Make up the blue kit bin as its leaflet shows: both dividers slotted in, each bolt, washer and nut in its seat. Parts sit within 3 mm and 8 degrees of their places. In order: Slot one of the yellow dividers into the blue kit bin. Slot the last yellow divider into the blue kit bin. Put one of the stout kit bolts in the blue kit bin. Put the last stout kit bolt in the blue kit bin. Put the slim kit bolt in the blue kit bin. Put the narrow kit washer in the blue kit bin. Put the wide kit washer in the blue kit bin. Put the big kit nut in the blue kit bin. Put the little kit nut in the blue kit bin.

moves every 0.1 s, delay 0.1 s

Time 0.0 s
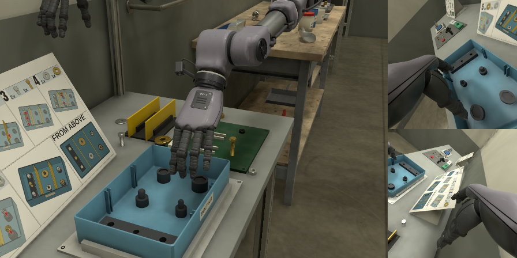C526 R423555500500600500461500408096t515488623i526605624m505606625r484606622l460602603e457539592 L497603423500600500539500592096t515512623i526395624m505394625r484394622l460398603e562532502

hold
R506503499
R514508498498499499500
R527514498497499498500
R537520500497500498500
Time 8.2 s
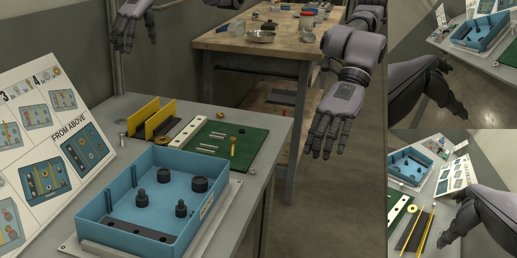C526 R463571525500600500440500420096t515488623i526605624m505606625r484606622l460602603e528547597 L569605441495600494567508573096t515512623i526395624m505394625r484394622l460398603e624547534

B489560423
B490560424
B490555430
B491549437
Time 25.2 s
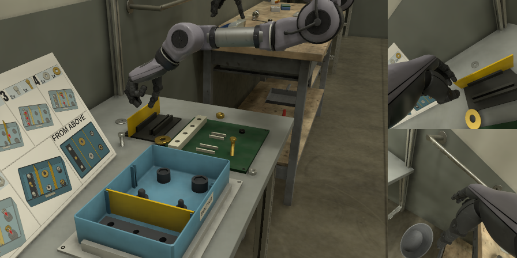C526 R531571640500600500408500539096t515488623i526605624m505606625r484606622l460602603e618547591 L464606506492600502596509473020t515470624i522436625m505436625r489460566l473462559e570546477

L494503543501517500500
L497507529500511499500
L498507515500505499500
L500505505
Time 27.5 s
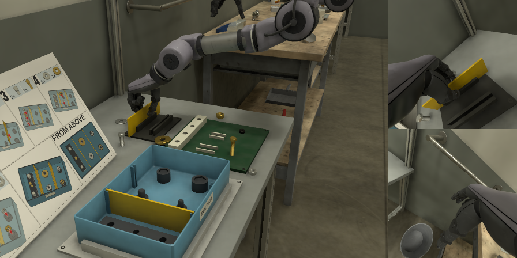C526 R531571640500600500408500539096t515488623i526605624m505606625r484606622l460602603e618547591 L462621523493600504587508452019t515470624i522436625m505436625r489460566l473462559e560548492

Lt500495500i499506500m500505500
Lt500496500i499506500m500505500
Lt500496500i499506500m500505500
Lt500496500i499506500m500505500
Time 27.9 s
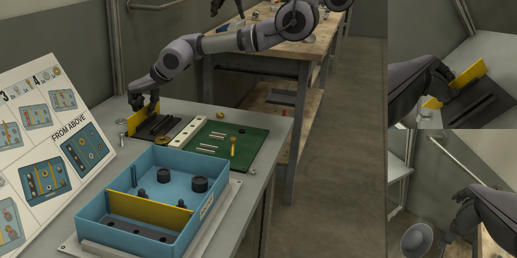C526 R531571640500600500408500539096t515488623i526605624m505606625r484606622l460602603e618547591 L462621523493600504588508452007t515464624i521442626m505442625r489460566l473462559e560548492

Lt500496500i500505499m500505500
Lt501494498i500505498m500502499
Lt503480492i499511495m500508495r500500498l500500498
Lt505467483i499518492m500513491r500500497
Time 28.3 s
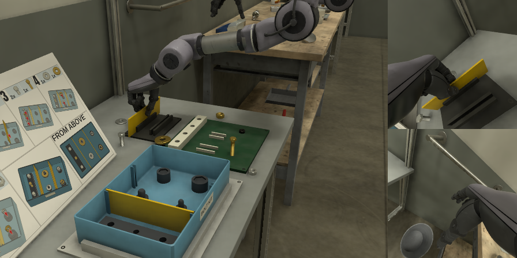C526 R531571640500600500408500539096t515488623i526605624m505606625r484606622l460602603e618547591 L462621523493600504588508452001t515463625i521446626m505447625r489460566l473462559e560548492

Lt505464480i498520490m500516490l500500497
Li498521490r500500497
Lr500500497l500500498
Ll500500498
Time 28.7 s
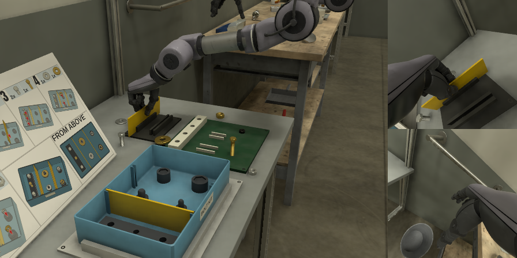C526 R531571640500600500408500539096t515488623i526605624m505606625r484606622l460602603e618547591 L462621523493600504588508452000t515460624i521446626m505448624r489460563l473462556e560548492

Li498522489r500500497l500500498
hold
L500498500r500499497l500499498
L500488500
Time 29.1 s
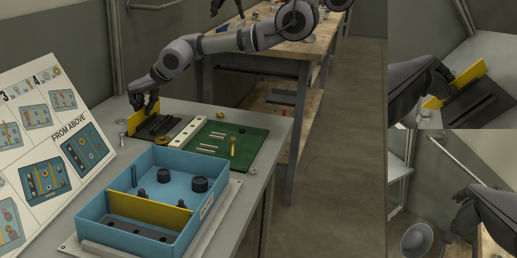C526 R531571640500600500408500539096t515488623i526605624m505606625r484606622l460602603e618547591 L462621523493600504588508452000t515459623i521446626m505448624r489460559l473462554e560548492

L500476499500498500500
L501462495500491500500r500499498l500499498
L503456489500483500500
L508462470500477500500
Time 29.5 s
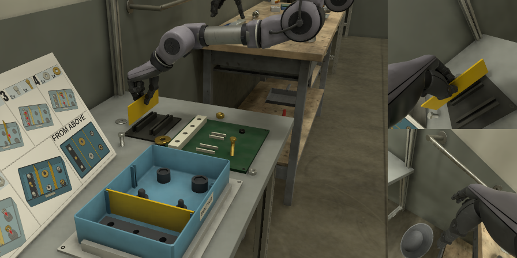C526 R531571640500600500408500539096t515488623i526605624m505606625r484606622l460602603e618547591 L462609521492600504591509460000t515459623i521446626m505448624r488458557l472461552e563548491

L513474450500473499500
L517486436500471499500
L517494435500471500500
L517499435500471500500
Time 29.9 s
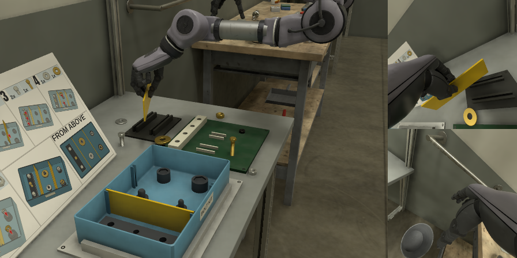C526 R531571640500600500408500539096t515488623i526605624m505606625r484606622l460602603e618547591 L468599501492600501600508497000t515459623i521446626m505448624r488458556l472460551e573547481

L517500434499470500500
L516500434499470500500
L517500433499470500500
L516500434499471500500
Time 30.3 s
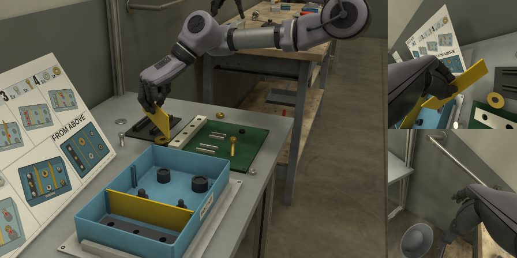C526 R531571640500600500408500539096t515488623i526605624m505606625r484606622l460602603e618547591 L474599474492600498592508538000t515459623i521446626m505448624r488458556l472460551e578541463

L517501433499471500500
L516501434499471500500
L517502435499471499500
L514502443499475499500
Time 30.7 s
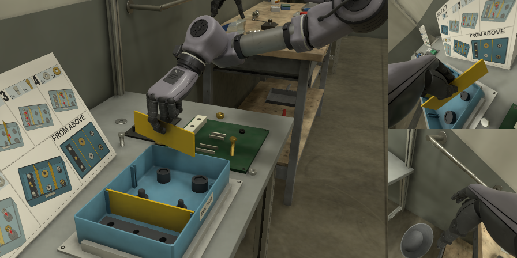C526 R531571640500600500408500539096t515488623i526605624m505606625r484606622l460602603e618547591 L481599447494600495569508572000t515459623i521446626m505448624r488458556l472460551e578532445

L512503452499479499500
L508506468499486500500
L505508482500492500500
L502506493
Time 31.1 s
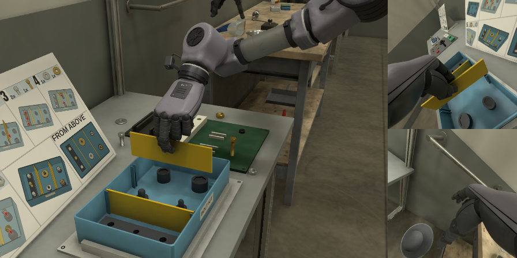C526 R531571640500600500408500539096t515488623i526605624m505606625r484606622l460602603e618547591 L486601430496600493549508587000t515459623i521446626m505448624r488458556l472460551e574525434

hold
L500500500
Li498523489m500515492r500499500l500499500
hold
L500502499
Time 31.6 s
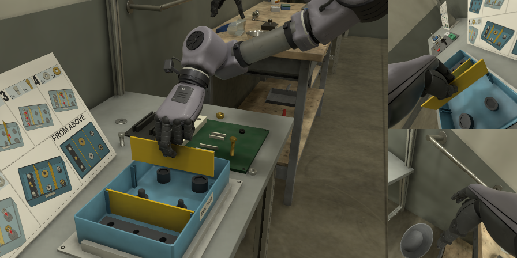C526 R531571640500600500408500539096t515488623i526605624m505606625r484606622l460602603e618547591 L486602429496600494547508588000t515459623i521446626m505447624r488458556l472460551e574525434

L500505499500500501500
L499505500
L500505500500499501500
L500505499
